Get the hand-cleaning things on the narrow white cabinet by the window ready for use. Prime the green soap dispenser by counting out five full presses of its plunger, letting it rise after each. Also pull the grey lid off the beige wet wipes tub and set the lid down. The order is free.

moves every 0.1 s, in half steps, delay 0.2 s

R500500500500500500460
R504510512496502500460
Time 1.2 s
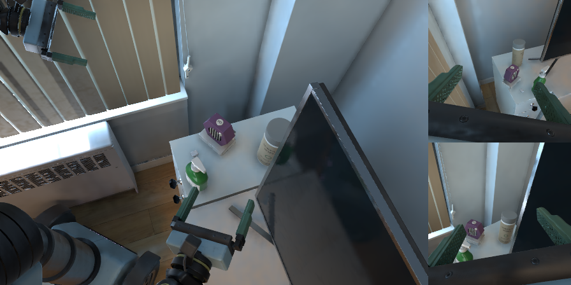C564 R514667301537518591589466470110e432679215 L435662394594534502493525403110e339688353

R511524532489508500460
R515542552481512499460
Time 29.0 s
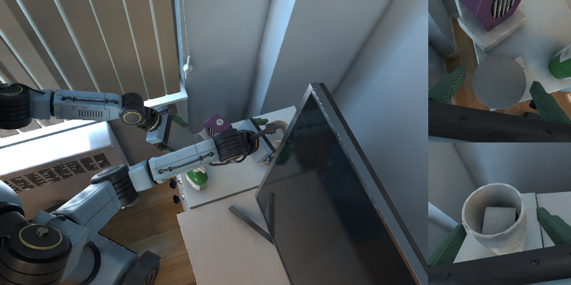C564 R557725363570559541551500414110e450709317 L487753374563577494491500400100e383690362

R472410483e490482522 L463418501497502501500e448530519
R474410484e493478525 L462418505e457538501
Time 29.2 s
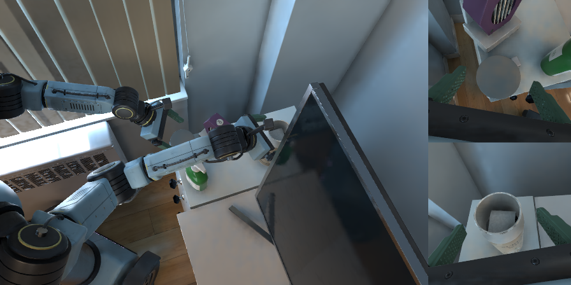C564 R555717362570559541551500414110e448708319 L483745374563577495491501400100e377689369

R475418486e498476523 L463426507500500500500e467532498
R483430489e501478520 L470440506e475520497
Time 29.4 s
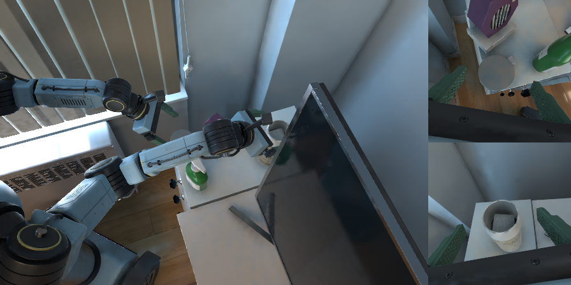C564 R551707360570559541551500414110e447706321 L479736374563577494490500400100e371692371

R486446493e503482516 L475452504e484514498
R491468495 L485472501e492508499
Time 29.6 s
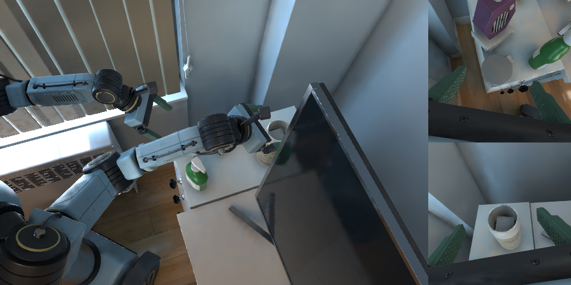C564 R549698358570559541551500414110e446704324 L475728375563577494490500400100e367695371

R496488499500502500500 L494490500e498504499
L500498500
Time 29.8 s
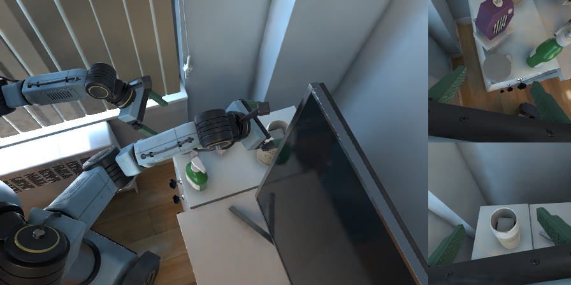C564 R548693357570559541551500414110e447702326 L473724375563577494491500400100e366696371

hold
hold
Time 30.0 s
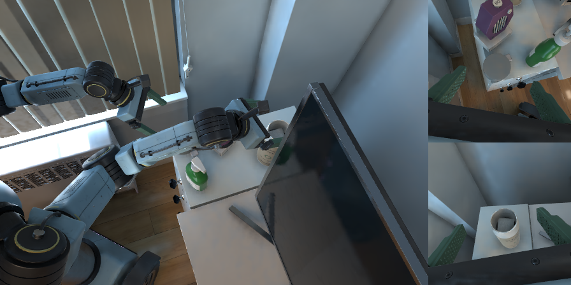C564 R547692357570559541550500413110e447701326 L472723375563577494491500400100e365697371

hold
hold
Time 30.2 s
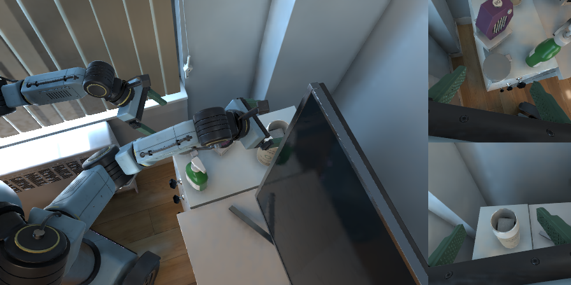C564 R547692357570559541550500413110e447701326 L472723375563577494490500400100e365697371

hold
hold
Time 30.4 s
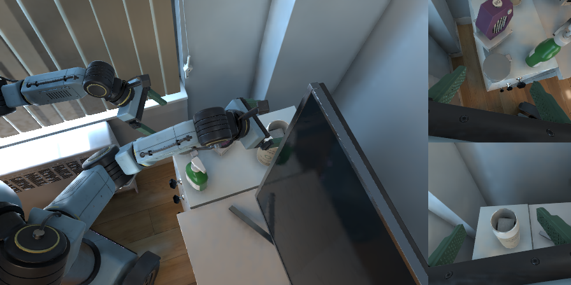C564 R547692357570559541550500413110e447701326 L472723375563577494490500400100e365697371

hold
hold
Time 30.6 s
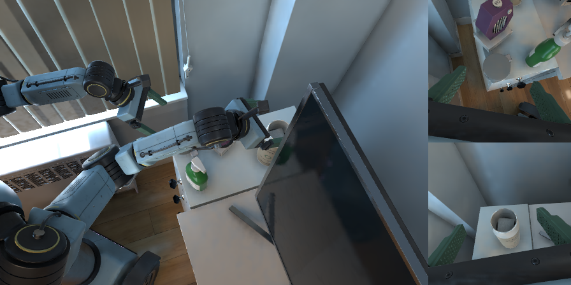C564 R547692357570559541550500413110e447701326 L472723375563577494490500400100e365697371

hold
hold
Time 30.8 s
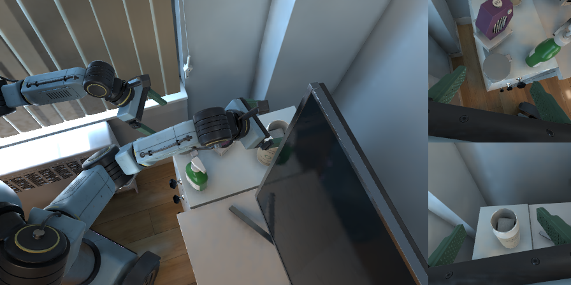C564 R547692357570559541550500413110e447701326 L472723375563577494490500400100e365697371

done
